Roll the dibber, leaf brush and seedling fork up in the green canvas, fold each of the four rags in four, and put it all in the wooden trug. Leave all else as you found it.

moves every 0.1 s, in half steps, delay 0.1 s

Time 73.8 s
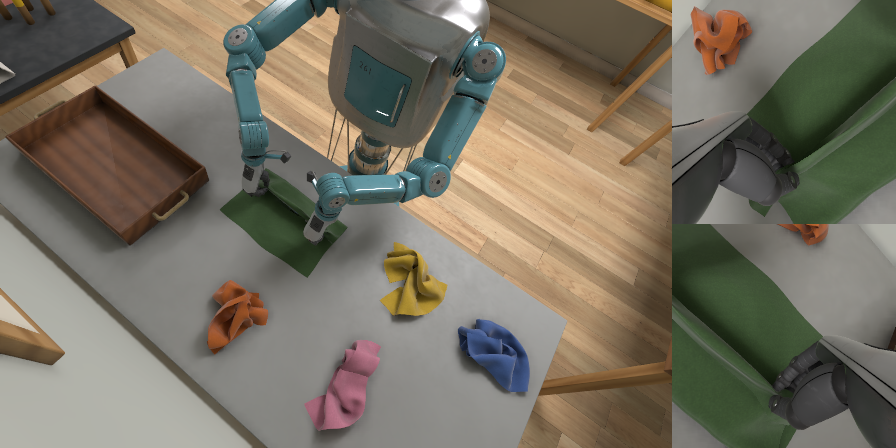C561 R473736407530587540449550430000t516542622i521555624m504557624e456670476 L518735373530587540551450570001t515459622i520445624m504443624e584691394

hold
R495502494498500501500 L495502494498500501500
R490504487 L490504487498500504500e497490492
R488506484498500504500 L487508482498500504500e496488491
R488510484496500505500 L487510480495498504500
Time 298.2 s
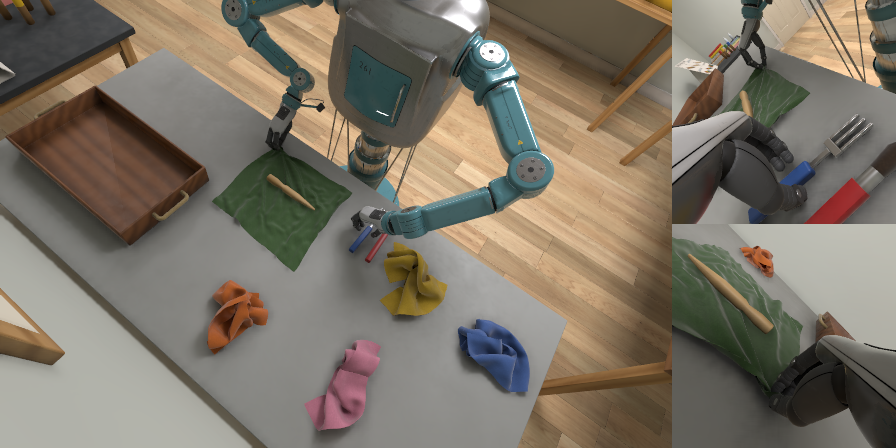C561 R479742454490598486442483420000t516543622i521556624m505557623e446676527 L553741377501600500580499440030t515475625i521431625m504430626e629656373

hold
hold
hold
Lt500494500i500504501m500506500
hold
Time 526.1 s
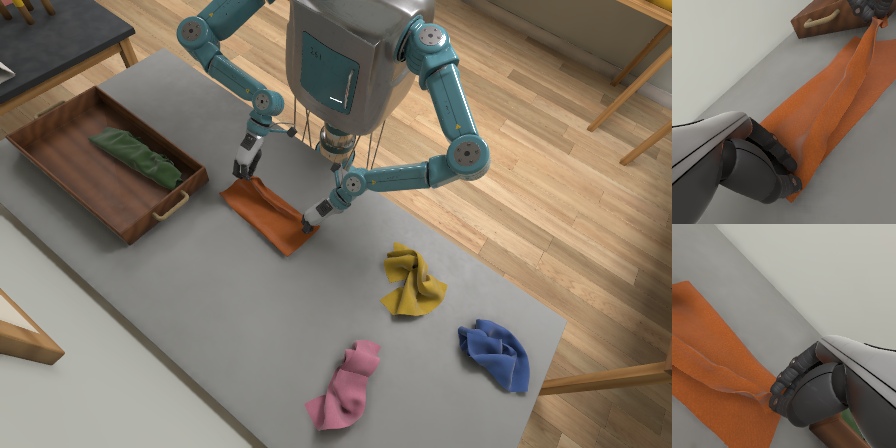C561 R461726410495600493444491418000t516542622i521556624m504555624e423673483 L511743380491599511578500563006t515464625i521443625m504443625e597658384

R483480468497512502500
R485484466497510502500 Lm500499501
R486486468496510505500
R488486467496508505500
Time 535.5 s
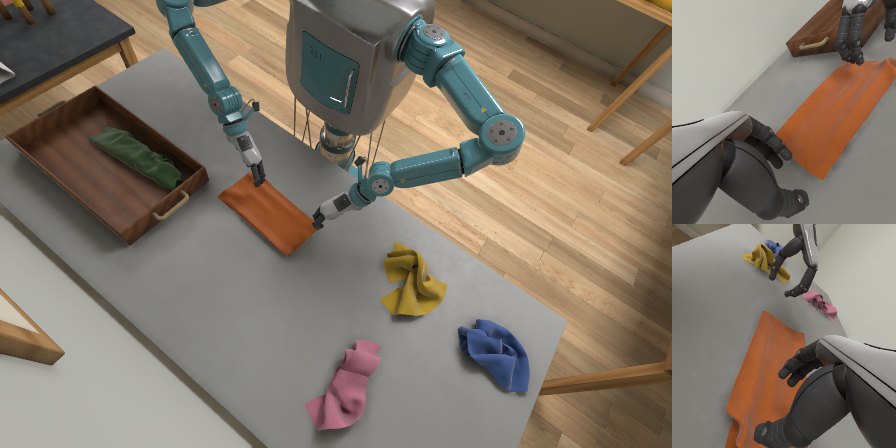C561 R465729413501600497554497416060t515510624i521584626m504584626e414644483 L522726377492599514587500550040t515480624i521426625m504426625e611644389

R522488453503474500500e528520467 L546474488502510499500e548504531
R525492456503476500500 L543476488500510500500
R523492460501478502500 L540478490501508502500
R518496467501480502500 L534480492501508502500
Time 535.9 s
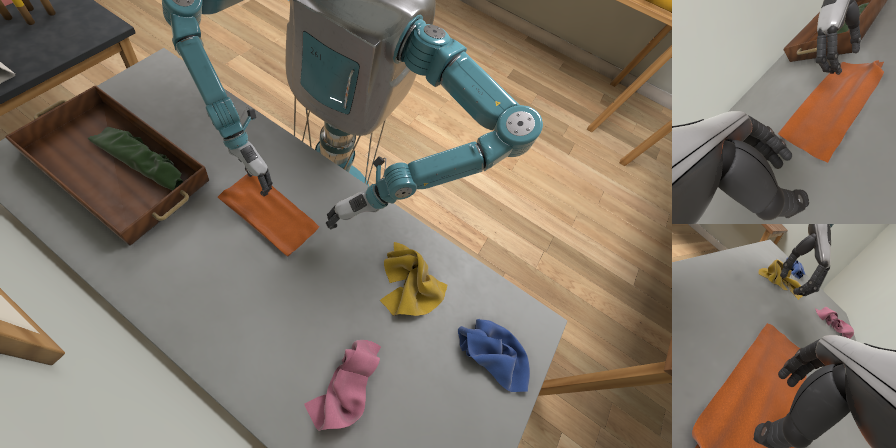C561 R469726403500600500569500428060t515509624i521584626m504584626e420646475 L532720374493599515590500544040t515480624i521426625m504426625e621643395

R510498480 L521488494
R504500492500496500500 L508496497
hold
hold
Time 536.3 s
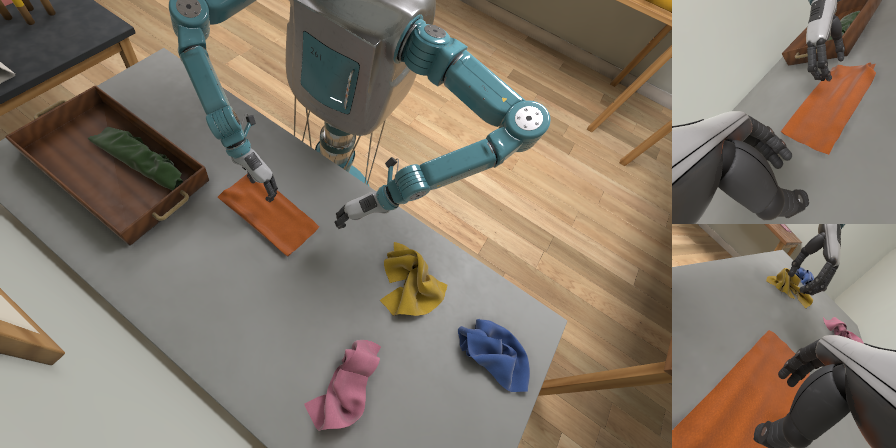C561 R472726399499600501576501434060t515509624i521584626m504584626e424650472 L537717373493598516591500540040t515480624i521426625m504426625e625643399

hold
R507510490
R513522480
R520532473
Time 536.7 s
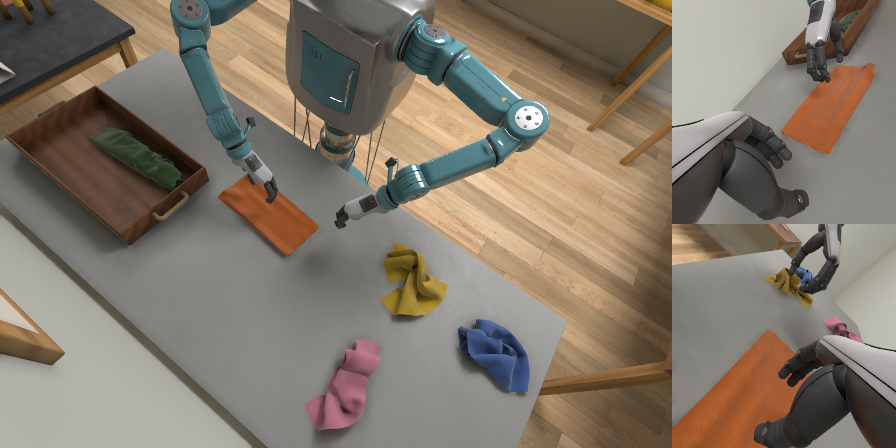C561 R473727397500600500575501434060t515509624i521584626m504584626e425651471 L537717373493598516591500540040t515480624i521426625m504426625e625643399

R518536471499500498500
R516536475
R513534480
R508530487
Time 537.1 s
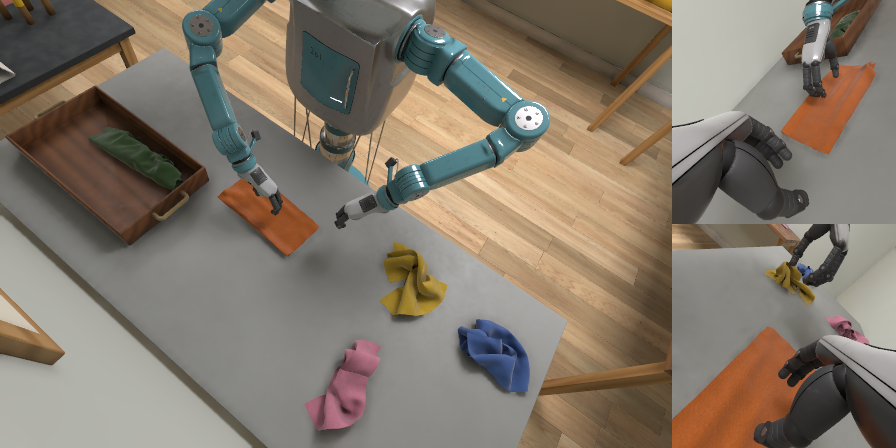C561 R476734392500600500575500434060t515509624i521584626m504584626e431658467 L537717373493598516591500540040t515480624i521426625m504426625e625643399

R504528495
R500524500
R497518500
R500514500
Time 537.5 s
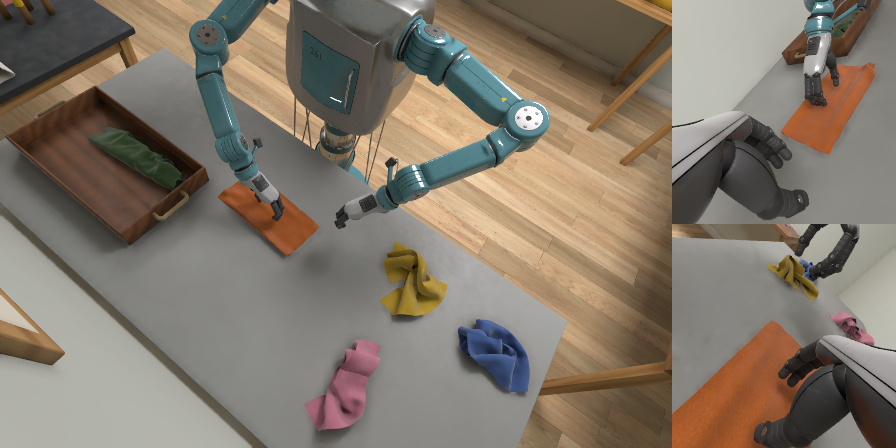C561 R477740391500600500575500434060t515509624i521584626m504584626e435663466 L537717373493598516591500540040t515480624i521426625m504426625e625643399

R500510500
hold
R500502500
hold
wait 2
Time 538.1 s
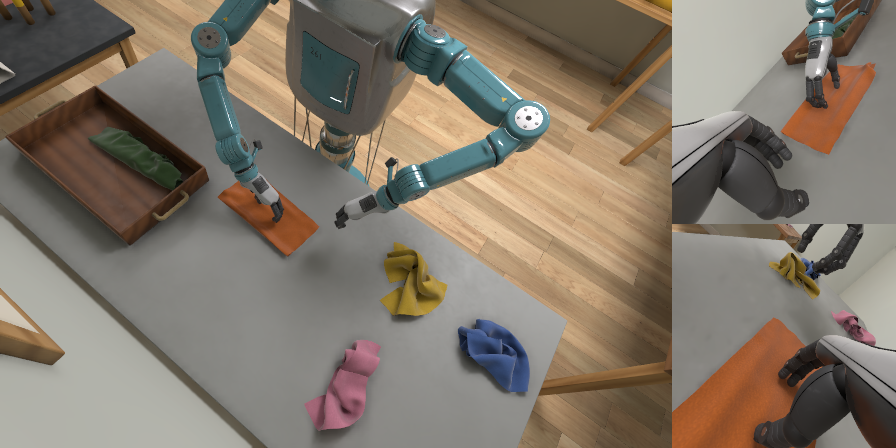C561 R477742391500600500575500434060t515509624i521584626m504584626e436665466 L537717373493598516591500540040t515480624i521426625m504426625e625643399

R500502500
R500504500
R500506500
R500508500
R500508500
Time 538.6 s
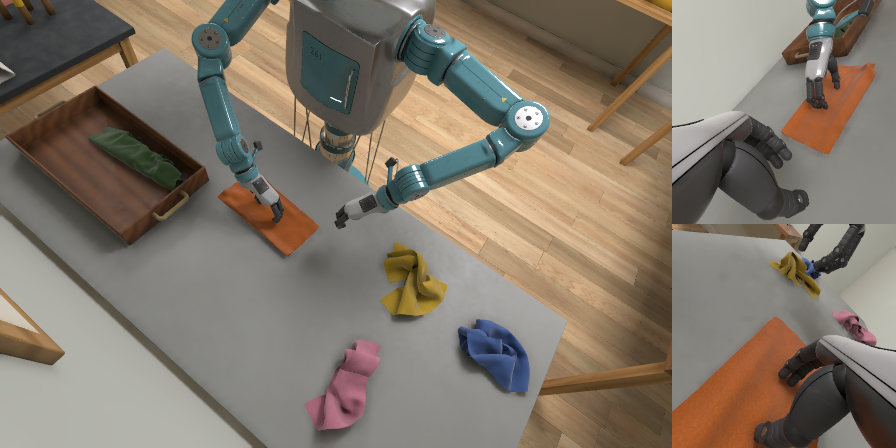C561 R477743391500600500575500434060t515509624i521584626m504584626e436665466 L537717373493598516591500540040t515480624i521426625m504426625e625643399

R500508500
R500510500
hold
R498508501t500502500m501500500
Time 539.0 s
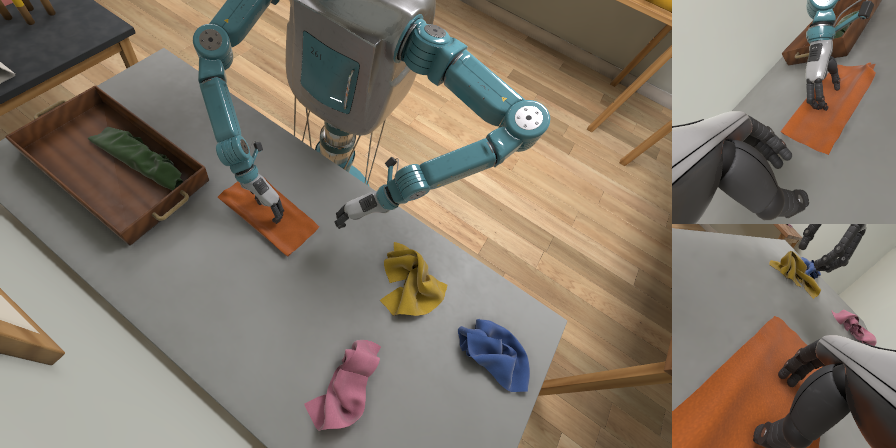C561 R477743391501600500575499434061t515509624i521584626m504584625e437666466 L537717373493598516591500540040t515480624i521426625m504426625e625643399

Rt501508500i500497500m500498500
Rt501515499i500493499m500496499
R500506503t501518498i500490499m500495499
Rt501517498i500490499m500494500
R500506500t501513498i500491499m500493500
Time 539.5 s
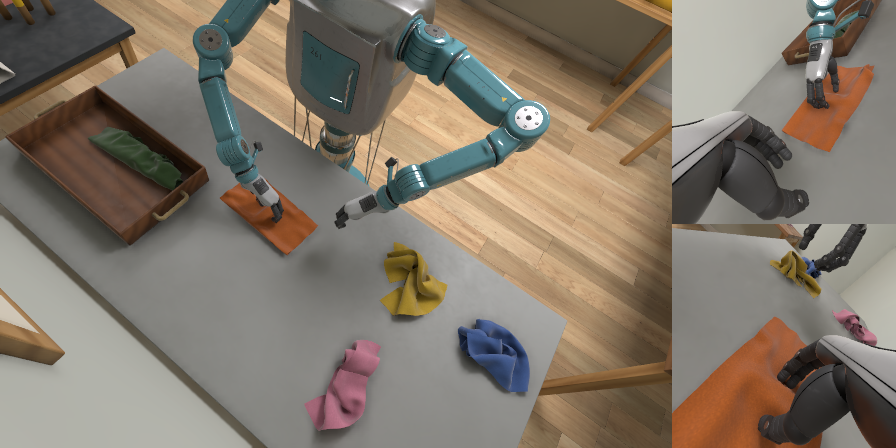C561 R477743391500600500575500434043t516521623i521577625m504580624e437666466 L537717373493598516591500540040t515480624i521426625m504426625e625643399

R498506501t500510499i500491499m500493500
Rt500504500i500494500m500494500
R497506502t500500501
R498508501m500497501
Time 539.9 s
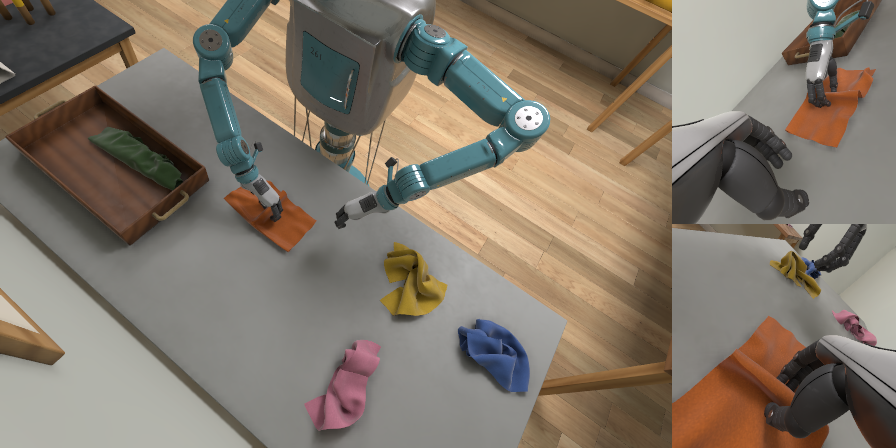C561 R477743391501600500575499434025t516531622i521569624m504572624e437666466 L537717373493598516591500540040t515480624i521426625m504426625e625643399

Rt499497501
hold
Rt499497501i500501500
Rt499494501i500502500m500501500
Rt499491502i500504501m500503501
Rt499490501i500504501
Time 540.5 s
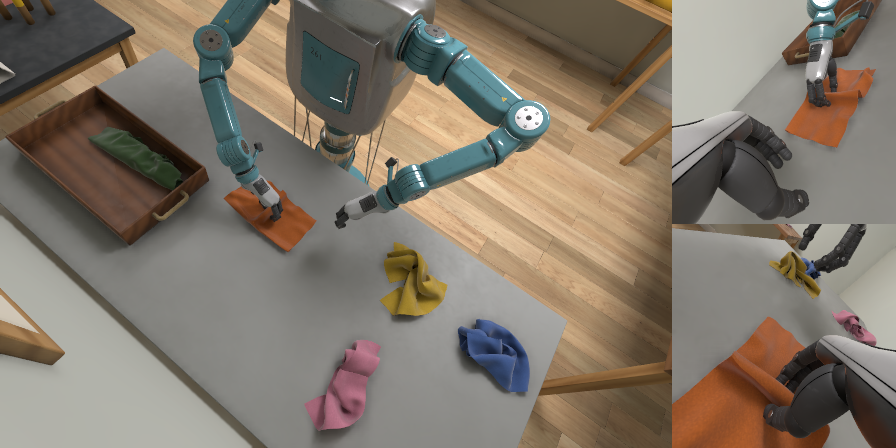C561 R477743391501600499575499434025t516530623i521569624m504570625e437666466 L537717373493598516591500540040t515480624i521426625m504426625e625643399

Rt499490501i500504501m500503501
Rt499490501i500504501m500503501
Rt500491501m500503501
Ri500504501m500503501
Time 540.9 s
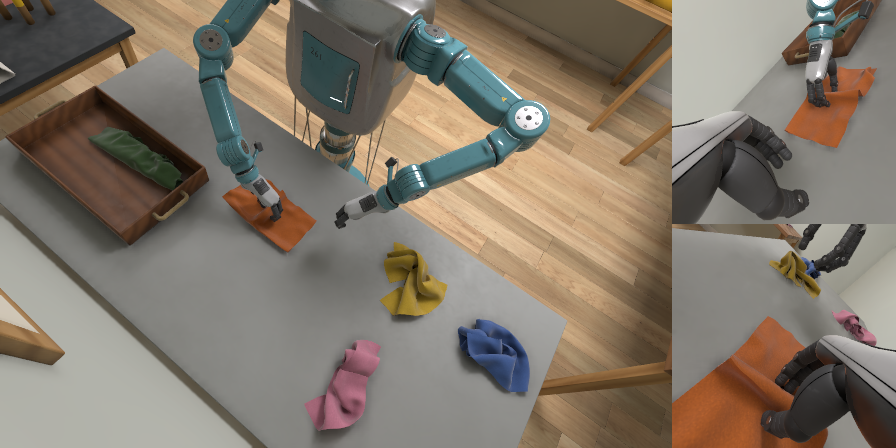C561 R477743391501600500575499434035t515522624i521572625m504572625e437666466 L537717373493598516591500540040t515480624i521426625m504426625e625643399

R497508502t500502500i500498500m500499500
Rt501510499i500494499m500497500
Rt501517497i500490498m500495499
Rt501517497i500490498m500495499
Rt501513497i500492498m500495499
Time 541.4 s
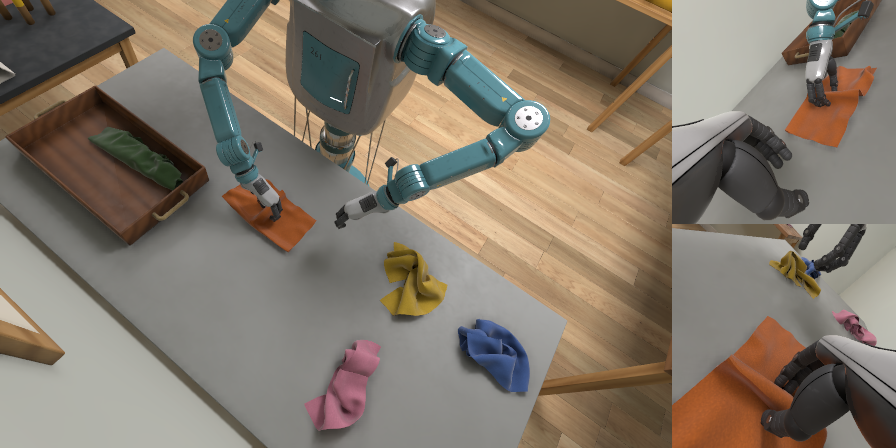C561 R477743391500600500575499434027t515527624i521568625m504570625e437666466 L537717373493598516591500540040t515480624i521426625m504426625e625643399

Rt501508498i500494498m500495499
Ri500495499
R498506501t500503499m500497500
R498506501t500503500i500497500
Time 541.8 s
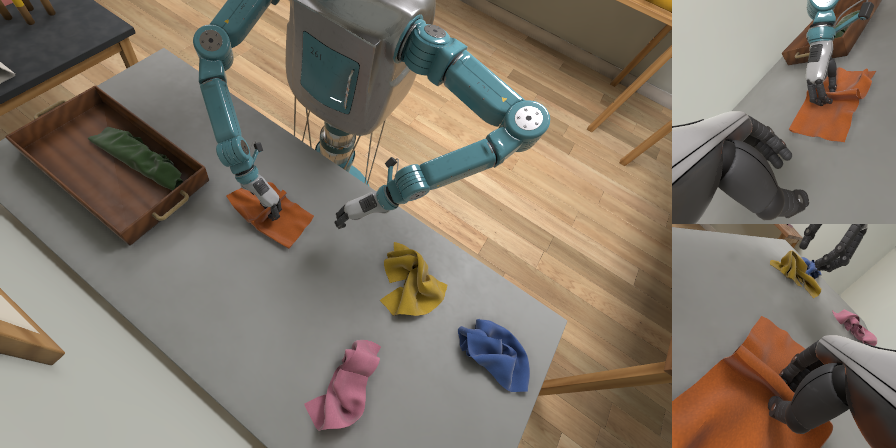C561 R477744391501600500575499434007t516540621i521560623m504564623e437667466 L537717373493598516591500540040t515480624i521426625m504426625e625643399

R498508501i500497500m500498501
Rt500501500
Rt500499501i500499501
R498510504t500504499i500496499m500497500
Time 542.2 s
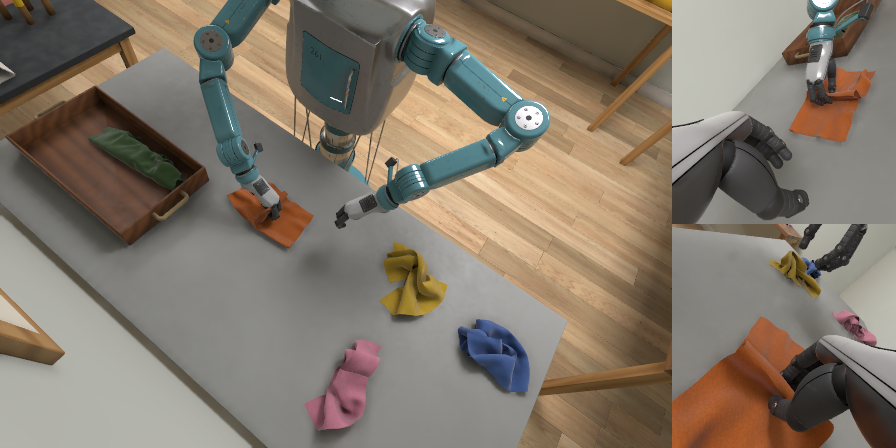C561 R477743390501600499575499434005t516540622i521558624m504561624e437667466 L537717373493598516591500540040t515480624i521426625m504426625e625643399

Rt500506499i500495499
Rt500507498m500497500
R497508502i500495499
Rt500507498i499494499m500497500
Ri499494498
Rt500508498i499493498
Rm500497499
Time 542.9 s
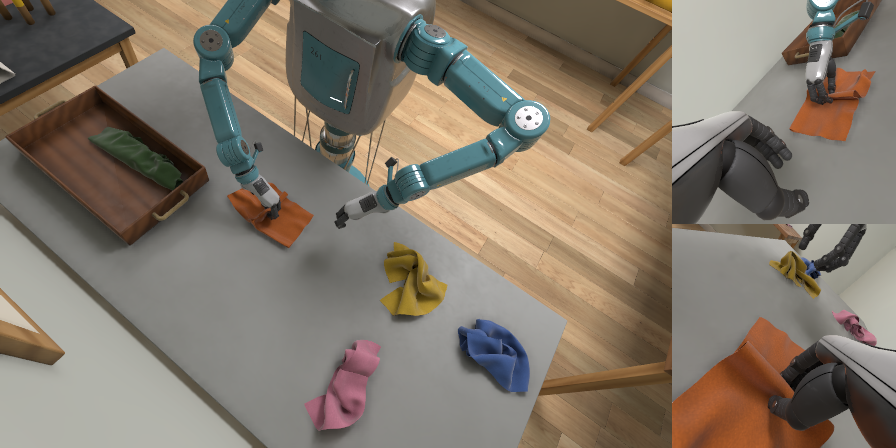C561 R477743391501600500575499434002t516541622i520557624m504558624e437667466 L537717373493598516591500540040t515480624i521426625m504426625e625643399

R497508502
Rt501509497i500492498
R497508502
Ri500492497m500497499
Ri500492497
Rm500497499
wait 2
R498504504
R498500504
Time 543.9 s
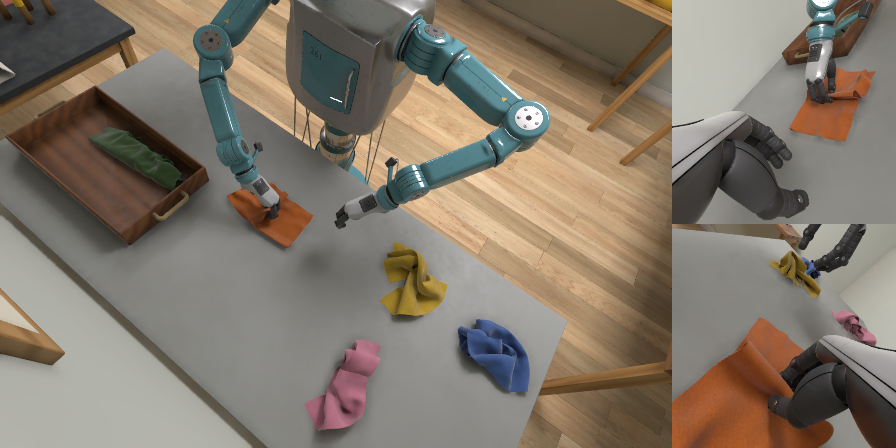C561 R477743391501600500575499434001t516541622i521557625m504557624e437666466 L537717373493598516591500540040t515480624i521426625m504426625e625643399

R498496501
R500492500
R500488500t500510497
R500484500m501497499
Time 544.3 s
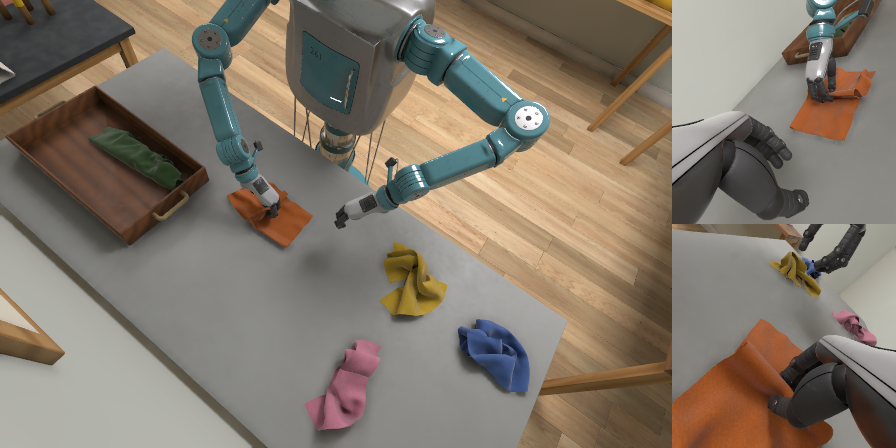C561 R477742391500600500575500434001t516541622i521557625m504556624e436666467 L537717373493598516591500540040t515480624i521426625m504426625e625643399

R500482500i499491497
R500480500
R500478500m500497499
R500476500t500510496
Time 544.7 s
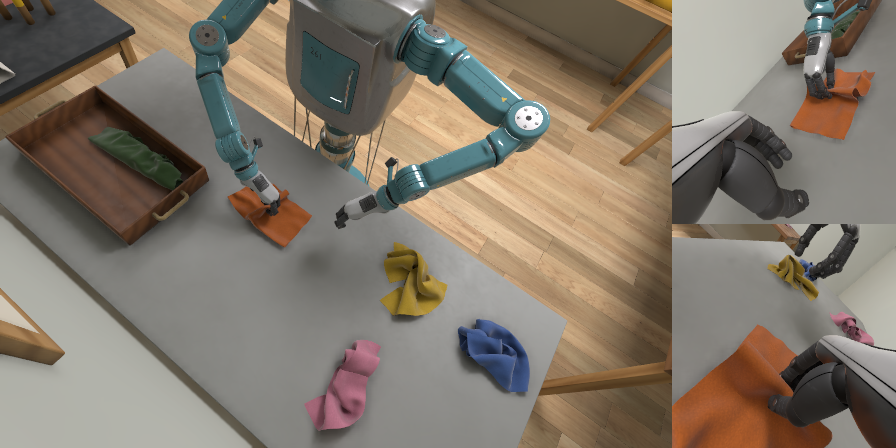C561 R477739391500600500575500434000t516541623i521557625m505556624e435663467 L537717373493598516591500540040t515480624i521426625m504426625e625643399

R498474501
R500470500i500490497m500497499
R500468500
R500466500
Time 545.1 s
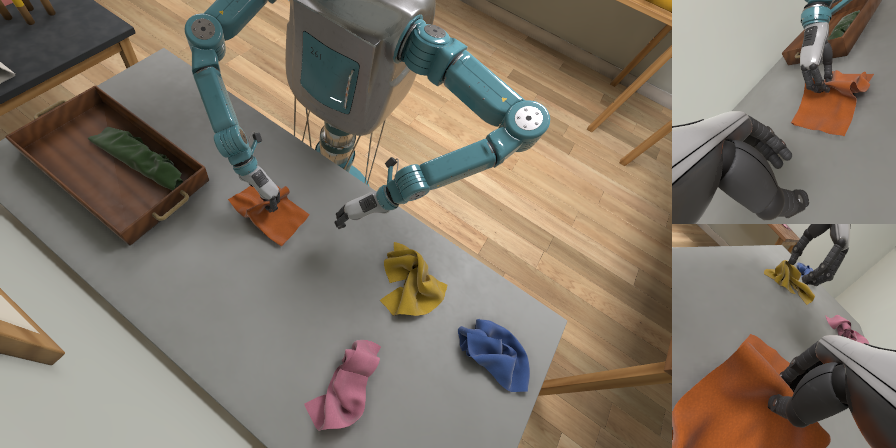C561 R477733391500600500575500434000t516541623i521557625m504556624e433660467 L537717373493598516591500540040t515480624i521426625m504426625e625643399

R500464500t501511496m500497499e490470500
R500462500
R500460500
R500458500i499490496m500496499
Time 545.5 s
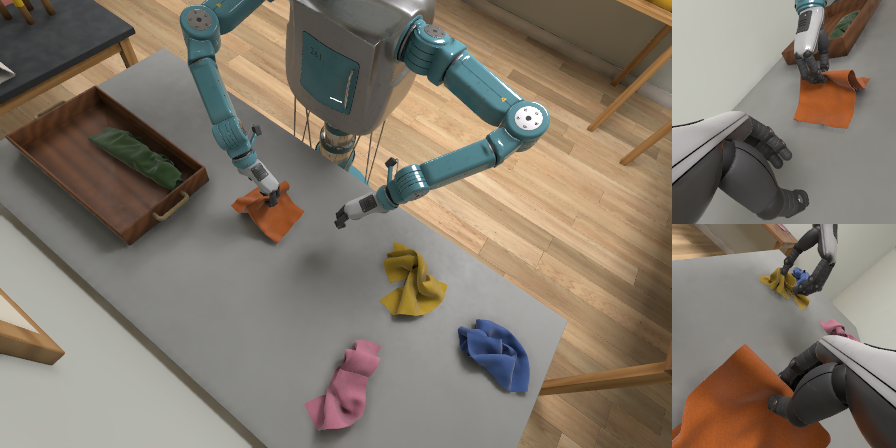C561 R477726391500600500575500434000t516541623i522556625m504555624e431654467 L537717373493598516591500540040t515480624i521426625m504426625e625643399

R500456500
R500456500
R500456500t500512496
R502458499
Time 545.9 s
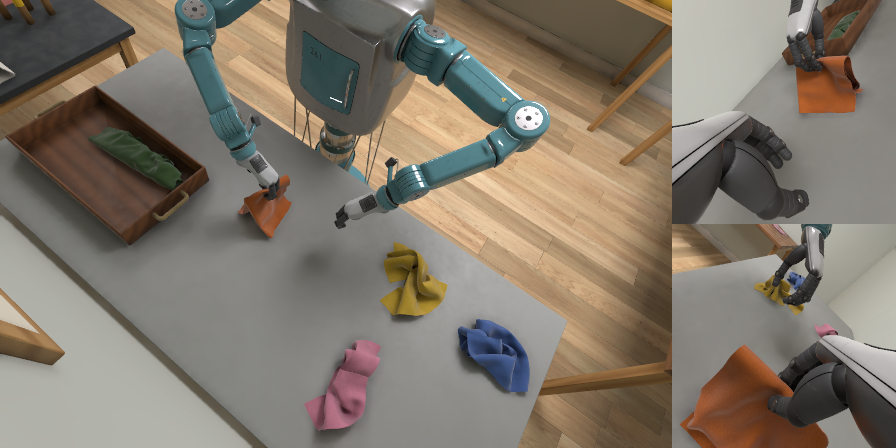C561 R477717391500600500575500434000t516541623i522556625m504555625e429649467 L537717373493598516591500540040t515480624i521426625m504426625e625643399

R500458500e497468500
R500460500
R499462498t501513495
R500464500
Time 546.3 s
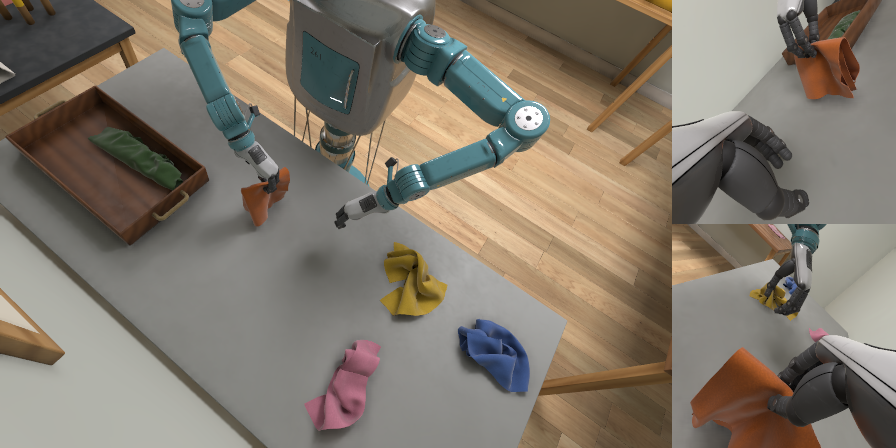C561 R477708391500600500575500434000t516541623i522556625m504555625e428643468 L537717373493598516591500540040t515480624i521426625m504426625e625643399

R500466500i499489496
R500470500
R500482500
hold
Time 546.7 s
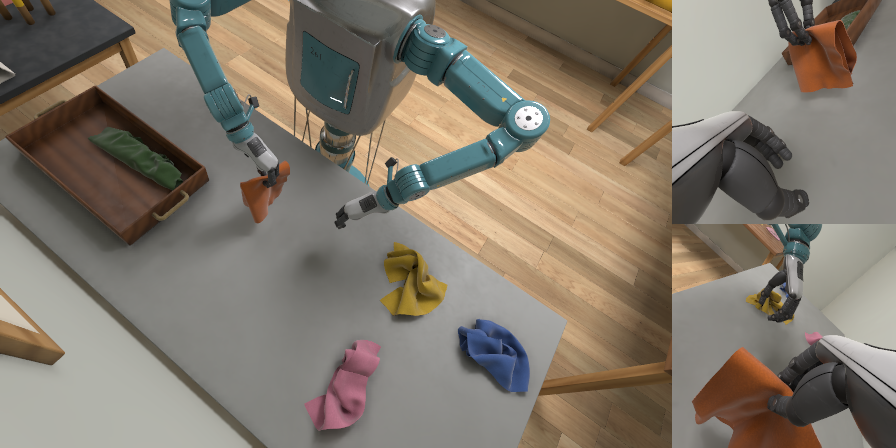C561 R477701391500600500575500434000t516541623i522556625m504555625e427639468 L537717373493598516591500540040t515480624i521426625m504426625e625643399

hold
hold
hold
hold
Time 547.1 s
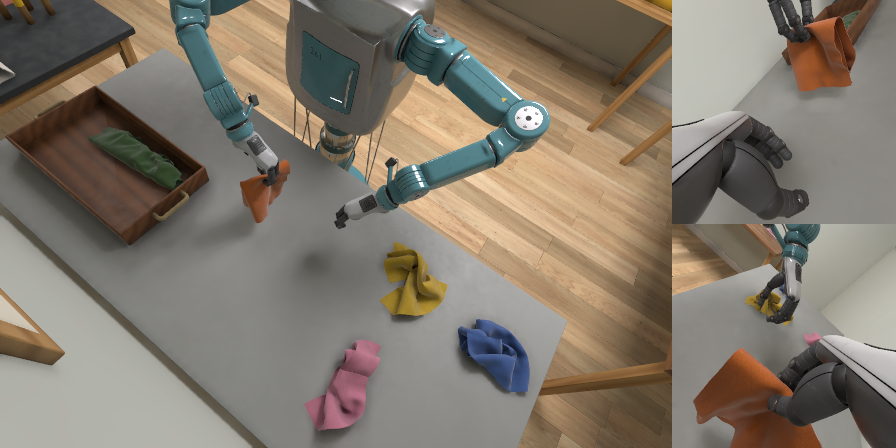C561 R477700391500600500575500434000t516541623i522556625m504555625e427639468 L537717373493598516591500540040t515480624i521426625m504426625e625643399

hold
hold
hold
hold
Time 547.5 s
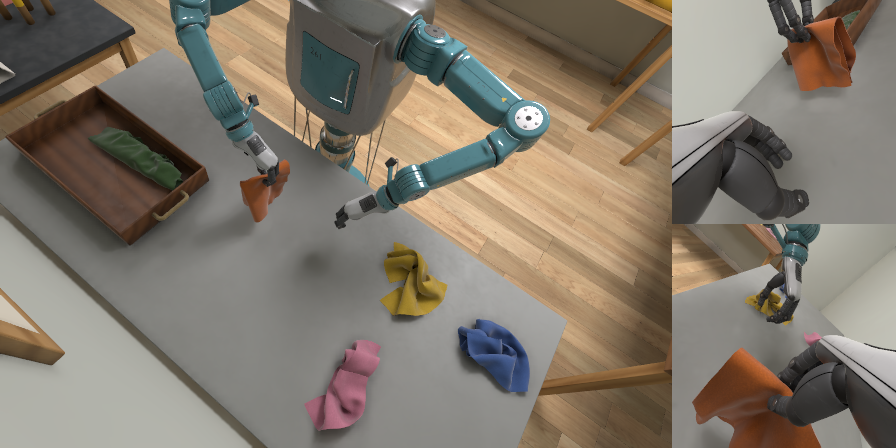C561 R477700391500600500575500434000t516541623i522556625m504555625e427639468 L537717373493598516591500540040t515480624i521426625m504426625e625643399

hold
hold
hold
hold
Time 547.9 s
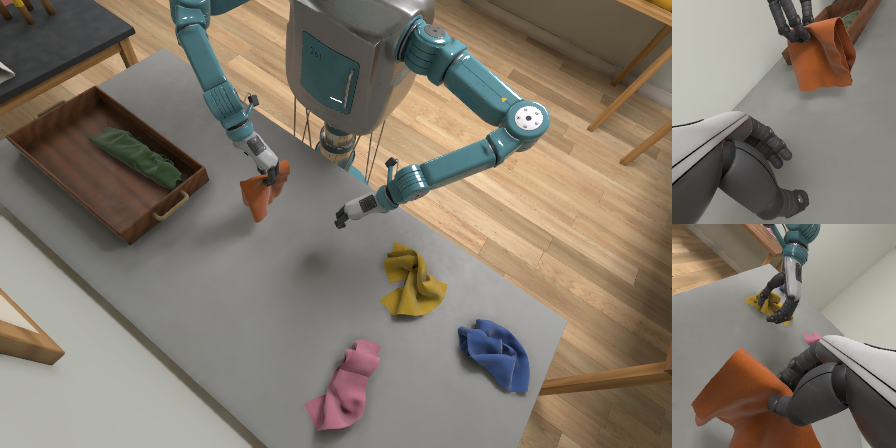C561 R477700391500600500575500434000t516541623i522556625m504555625e427639468 L537717373493598516591500540040t515480624i521426625m504426625e625643399

hold
R490492497497508500500
R479486496496514498500
R472480496495516496500
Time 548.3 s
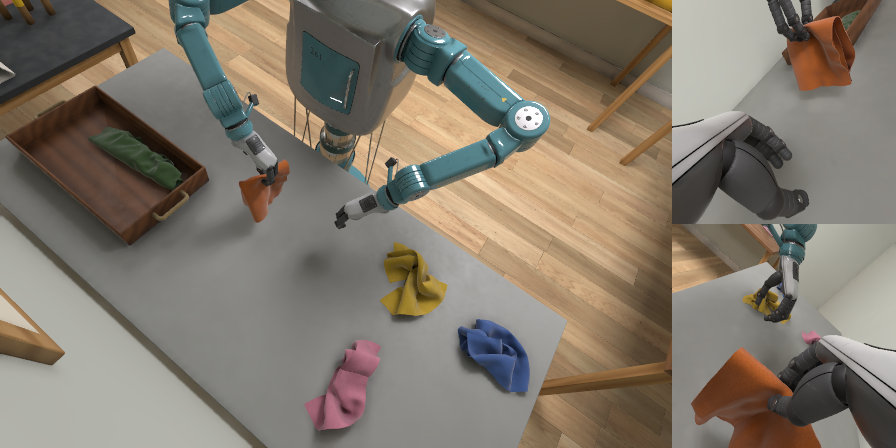C561 R476699391500600499573499432000t516541623i522556625m504555625e427639469 L537717373493598516591500540040t515480624i521426625m504426625e625643399

R471480494495518496500
R467478492495520496500
R466478495495520496500e483478520
R461476494494522495500e482472523
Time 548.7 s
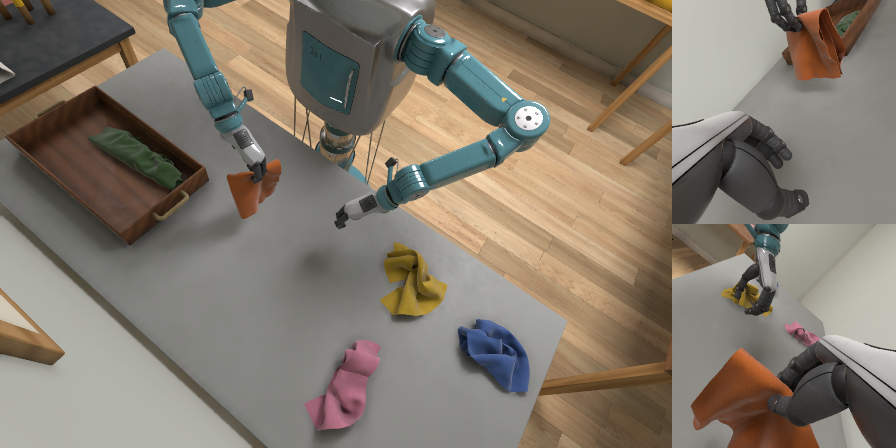C561 R469695389503600495563494423000t516541623i522556625m504555625e423636472 L537717373493598516591500540040t515480624i521426625m504426625e625643399

R456478495494524495500e484472522
R454478495492526496500e482480523
R452480496492526496500e482482526
R449486496492528496500e485480524
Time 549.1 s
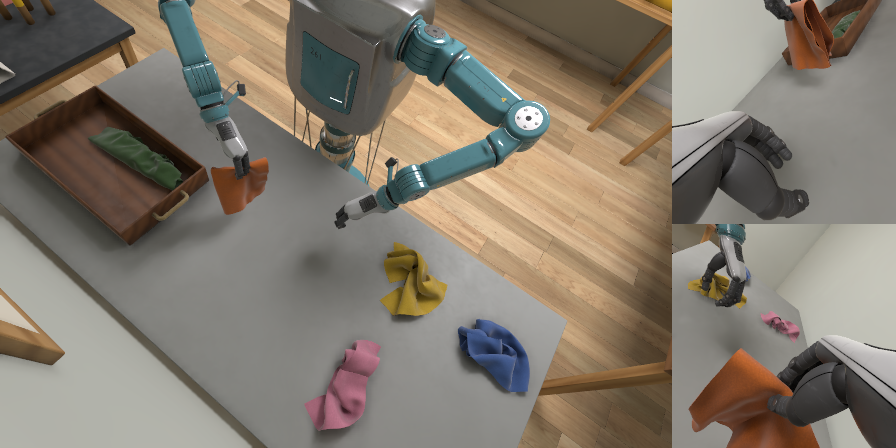C561 R461690388505599489549488413000t516541623i522556625m504555625e419630477 L537717373493598516591500540040t515480624i521426625m504426625e625643399

R446486495492528496500e488474524
R442492496492528496500
R438494497489528498500
R434498499487530500500
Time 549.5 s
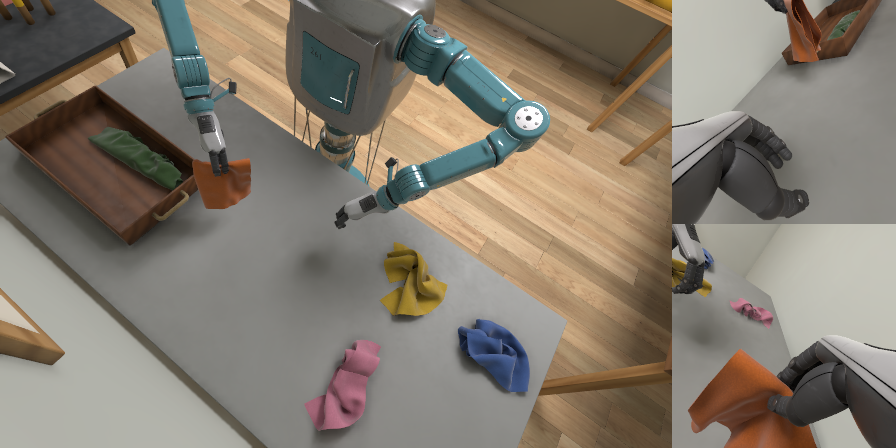C561 R449688387505598482530482406000t516541623i522556625m504555625e417626482 L537717373493598516591500540040t515480624i521426625m504426625e625643399

R433496500486530501500
R428496501486532501500
R425498503486532501500
R422500503486532501500
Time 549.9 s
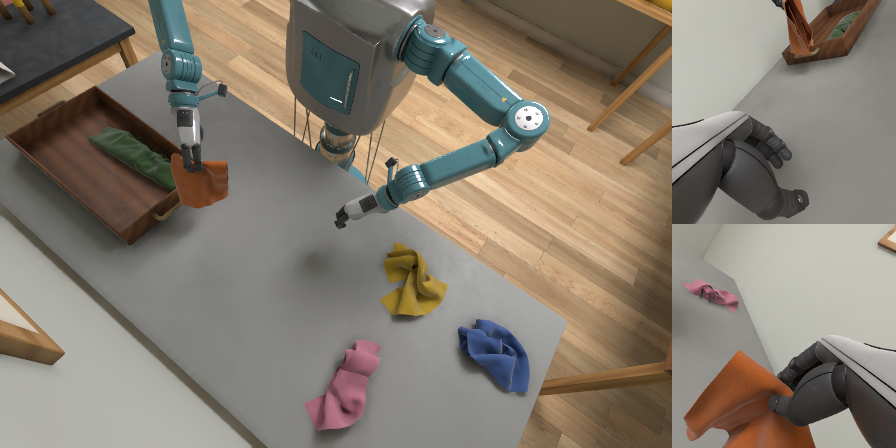C561 R434687386500596472509472404000t516541623i522556625m504555625e414624488 L537717373493598516591500540040t515480624i521426625m504426625e625643399

R420498503486532501500
R420498503486532501500
R420500503486530501500
R420500503486530501500m500496498
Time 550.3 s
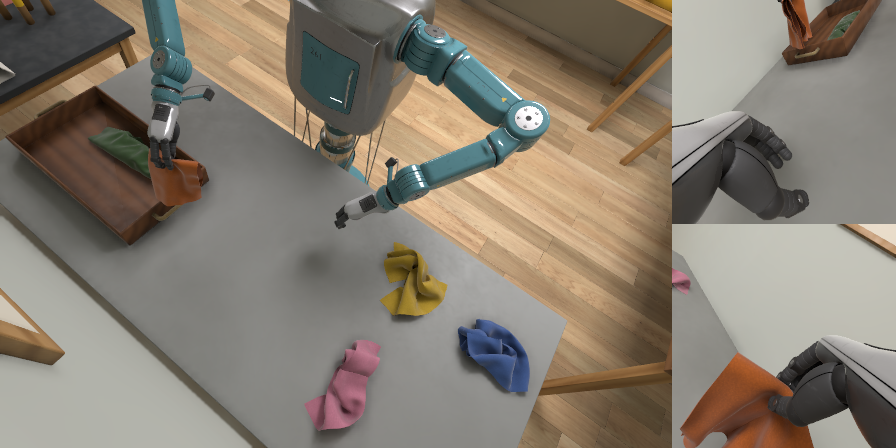C561 R418687386492593463487462408000t516541623i522556625m504555625e408633495 L537717373493598516591500540040t515480624i521426625m504426625e625643399

R422500503486530501500e490536517
R424502502485530504500e494532512
R424504502485528504500e496530508
R421506501486524505500
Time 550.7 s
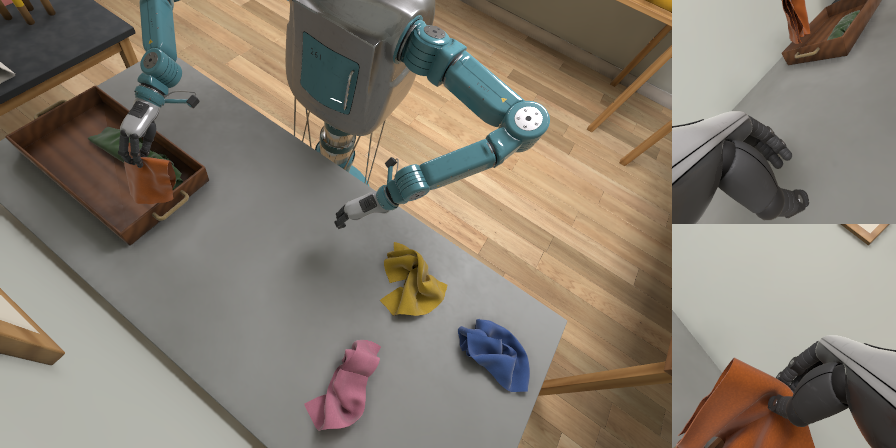C561 R401687386483588456469453417000t516541623i522556625m504555625e406640498 L537717373493598516591500540040t515480624i521426625m504426625e625643399

R417510502488520507500
R417514502488520507500
R424518502488520507500
R439520498490518507500
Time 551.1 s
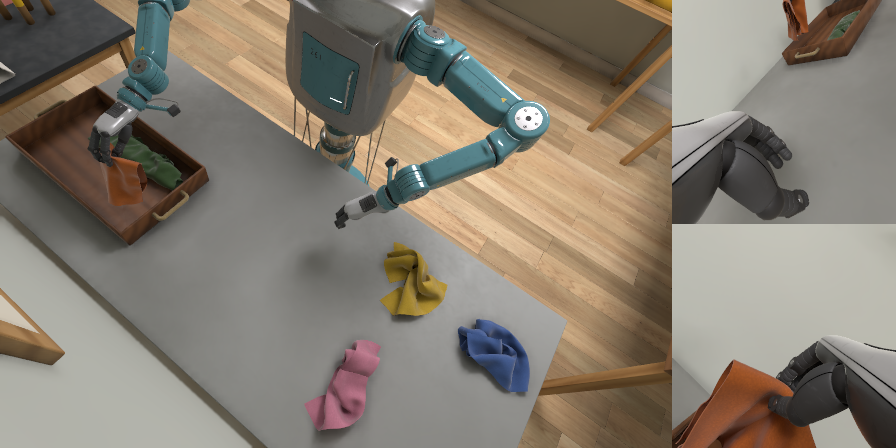C561 R384689387473583452459445427000t516541623i522556625m504555625e406647499 L537717373493598516591500540040t515480624i521426625m504426625e625644399

R455522496490516507500
R471526492490514507500
R483532490492510506500
R492538489492504506500
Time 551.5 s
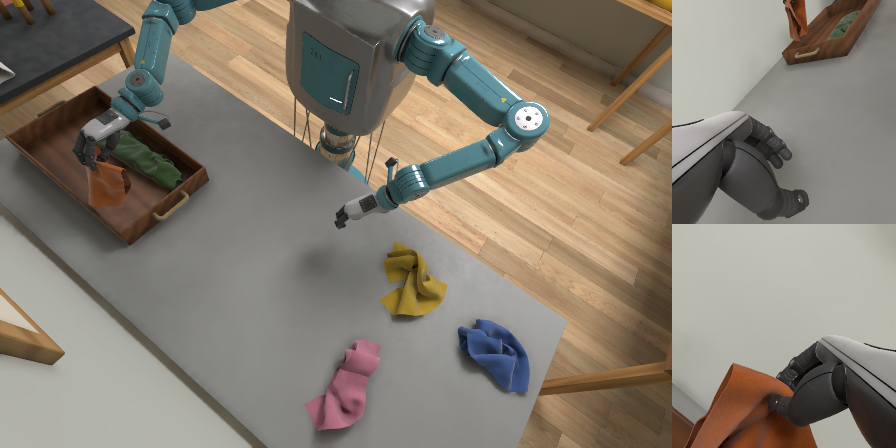C561 R374694385464579450454438436000t515541623i522556625m504555625e408655497 L537717373493598516591500540040t515480624i521426625m504426625e625644399

R494544492492502506500e518536487
R498550494494500505500
R498546497495500504500
R499532498
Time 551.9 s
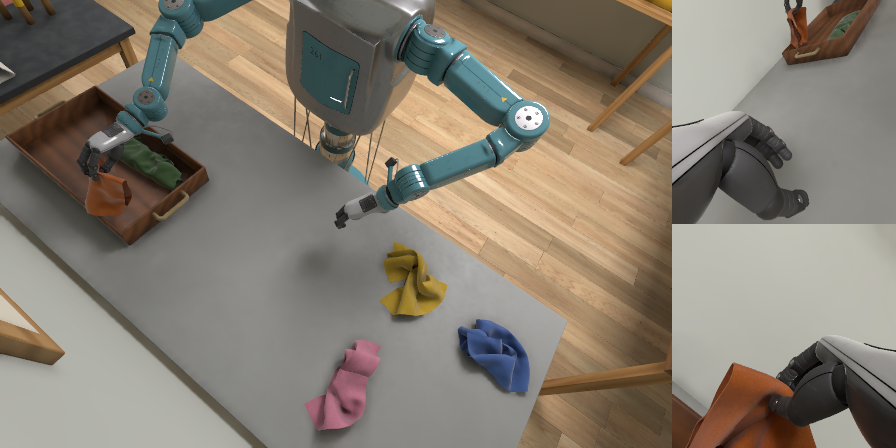C561 R373703384461575447456434439000t515541623i522556625m504555625e411663494 L537717373493598516591500540040t515480624i521426625m504426625e625643399

R499510498498500501500
R502500499
hold
hold
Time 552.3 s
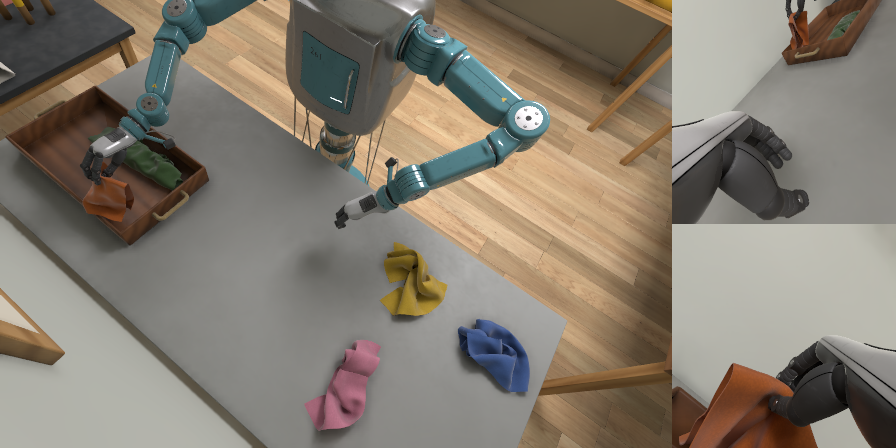C561 R373706383460574446456433440000t515541623i522556625m504555625e413666493 L537717373493598516591500540040t515480624i521426625m504426625e625643399

hold
hold
hold
hold
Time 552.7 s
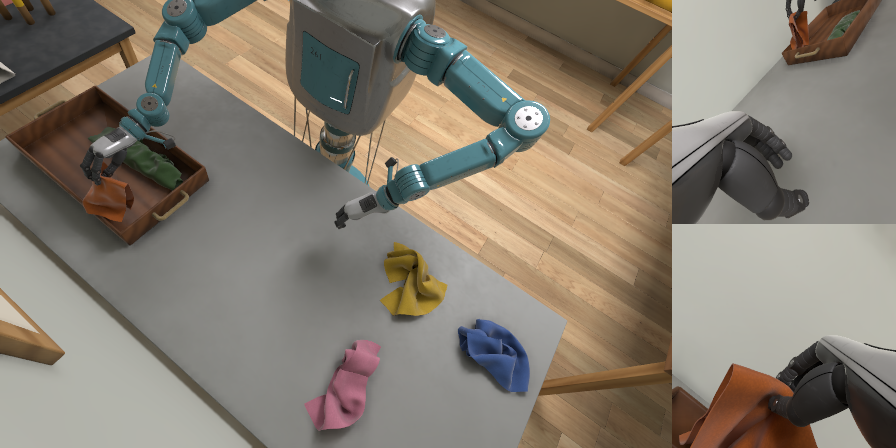C561 R373706383460574446456433440000t515541623i522556625m504555625e413666493 L537717373493598516591500540040t515480624i521426625m504426625e625643399

R501500504 B501500500
R503500508 B504500500
R507500512 B507500501
R510502517 B510500501
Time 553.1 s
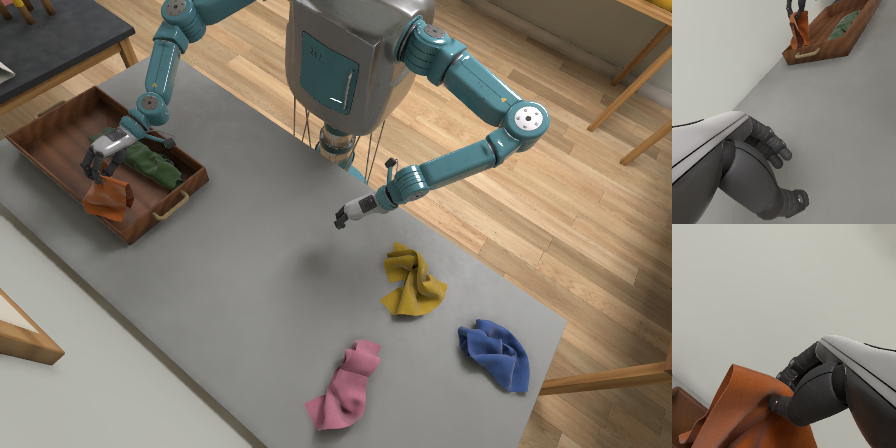C561 R373706384460574446456433440000t515541623i522556625m504555625e412666494 L536717372493598516591500540040t515480624i521426625m504426625e624643398

R514502522 B512500501
R515500524 B513500501
R513500525 B514500501
R515500526 B513500501
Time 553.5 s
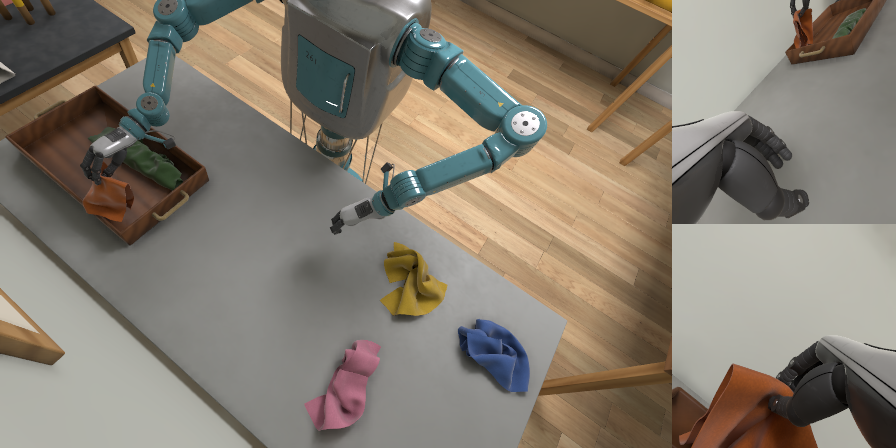C561 R373706383460574446456433440000t515541623i522556625m504555625e407666494 L533717368493598516591500541040t515480624i521426625m504426625e622643394

R515500524 B512501501
R513500520 B511501501
R509500516500502500500 B509500500
R506502508e496494505 B505500500
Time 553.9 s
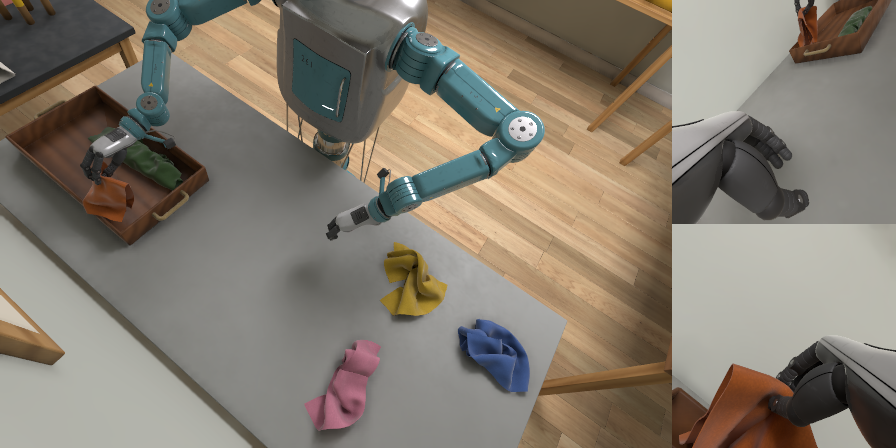C561 R373706383460574446457433440000t515541623i522556625m504555625e402666495 L531717364493598516591500541040t515480624i521426625m504426625e619643390

hold
hold
R501498502
hold
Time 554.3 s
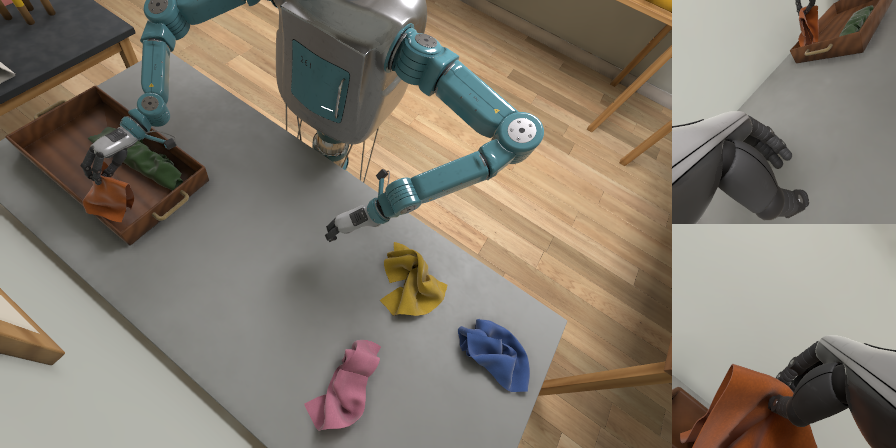C561 R374706384460574446456433440000t515541623i522556625m504555625e401666494 L531717363493598516591500541040t515480624i521426625m504426625e618643389

hold
hold
hold
hold
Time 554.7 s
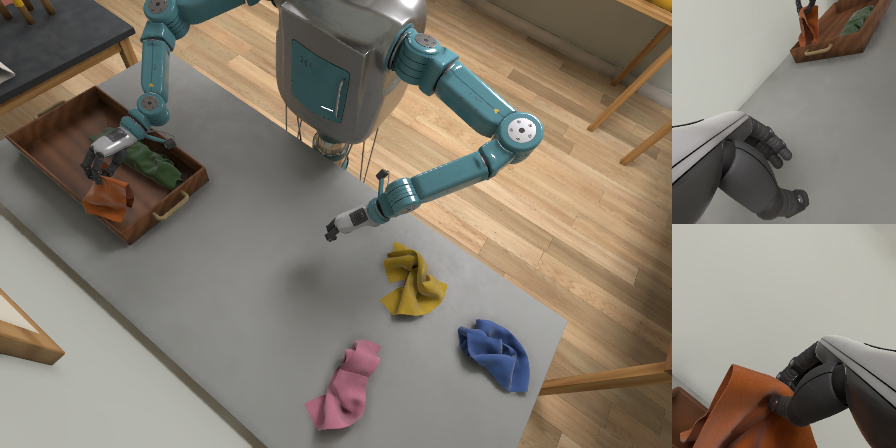C561 R373706384460574446456433440000t515541623i522556625m504555625e401666494 L530717363493598516591500541040t515480624i521426625m504426625e618643389

R498500497503500498500
R495500494506500495500
R493500490510500493500
R494502489513500491500
